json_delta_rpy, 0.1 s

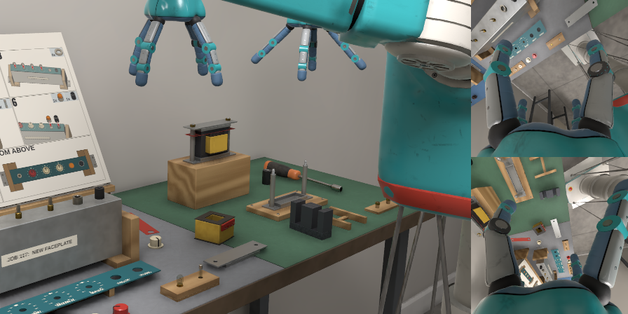R 386 -161 1170, 0 0 -100, -31 95 0, 121, tips 0 -68 124, 96 0 108, 0 67 125, -97 0 108. L 436 174 1190, 0 0 -100, 0 -100 0, 126, tips 0 73 123, 73 0 123, 0 -73 123, -73 0 123. Base. Camera -149 961 1324, 50 -83 -25, -85 -53 3

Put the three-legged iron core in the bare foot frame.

{"right": {"position": {"x": -0.3, "y": -1.3, "z": -8.0}, "rotation": {"roll": -0.1, "pitch": 0.1, "yaw": 5.5}, "grip": 0.86, "thumb": {"thumb_x": 0.0, "thumb_y": -9.5, "thumb_z": -3.2}, "index": {"index_x": 2.3, "index_y": 0.0, "index_z": -3.2}, "middle": {"middle_x": 0.0, "middle_y": 18.4, "middle_z": -5.1}, "ring": {"ring_x": -2.3, "ring_y": 0.0, "ring_z": -3.2}}, "base": {"forward": 0.5, "left": 0.1, "turn_left": -0.1}}
